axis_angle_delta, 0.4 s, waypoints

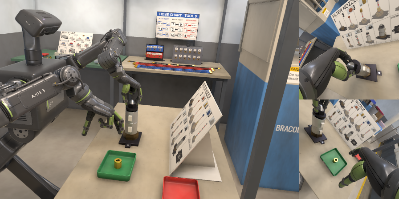R 373 -229 177, 0 0 -100, 92 38 0, 96, tips 15 -12 123, 24 105 124, 6 106 125, -10 40 66, -21 39 59. L 428 43 183, 0 -1 -100, -86 -52 1, 25, tips 15 -27 124, 23 -69 126, 5 -65 124, -10 -43 56, -22 -42 51. Base. Camera 581 -942 572, -7 94 -35, 99 10 6

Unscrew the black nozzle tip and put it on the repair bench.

right position: 0.0 -0.2 -0.1; rotation: 0.54 0.84 -0.01 0.2; thumb: 0.0 0.0 0.0; index: 0.0 0.0 0.0; middle: -0.1 0.0 0.0; ring: 0.0 0.0 0.0; little: 0.0 0.0 0.0
left position: 0.2 -0.3 -0.1; rotation: 0.01 -0.01 1.00 51.1; gripper: 1.0; thumb: 1.0 -3.8 -1.8; index: -0.3 2.5 -0.9; middle: 0.1 1.3 -0.6; ring: 0.0 -0.1 0.0; little: 0.0 0.0 0.0
base: 0.0 0.0 0.0
